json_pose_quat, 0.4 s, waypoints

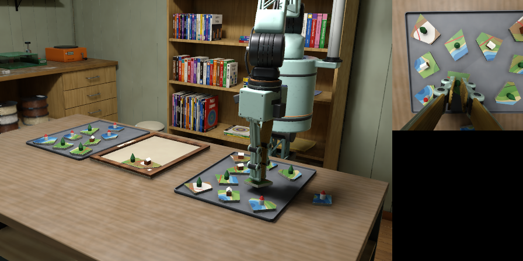R 874 260 863, 1 0 -100, -99 14 -1, 14. Camera 1838 663 1298, -81 -51 -29, -54 84 2
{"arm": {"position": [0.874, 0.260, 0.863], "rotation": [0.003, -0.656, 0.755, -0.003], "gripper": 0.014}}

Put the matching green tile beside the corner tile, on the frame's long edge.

{"arm": {"position": [0.874, 0.200, 0.894], "rotation": [0.000, -0.838, 0.546, 0.002], "gripper": 0.000}}
